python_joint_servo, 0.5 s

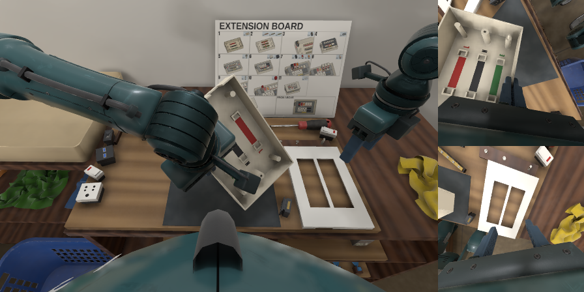R joints 88 67 -84 117 90 -94 20, 398 -295 162, 0 -1 -100, 49 -87 1, 60. L joints 99 22 -99 130 69 -84 -27, 353 20 159, 40 -8 -91, -59 74 -33, 3. Torso joints 380. Base. Head 0 49. Camera 108 0 506, 66 0 -75, 0 -100 0
right.servo_j([1.528, 1.175, -1.472, 2.038, 1.578, -1.637, 0.352])
right.gripper.move(0.060)
left.servo_j([1.720, 0.377, -1.720, 2.277, 1.196, -1.470, -0.478])
left.gripper.move(0.003)
torso.move(0.380)
base.move(0.000, 0.000, 0.000)
head.move(-0.004, 0.851)

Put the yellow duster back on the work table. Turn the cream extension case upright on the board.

left.servo_j([1.601, 0.483, -1.650, 2.287, 1.262, -1.352, -0.305])
left.gripper.move(0.000)
head.move(-0.005, 0.851)
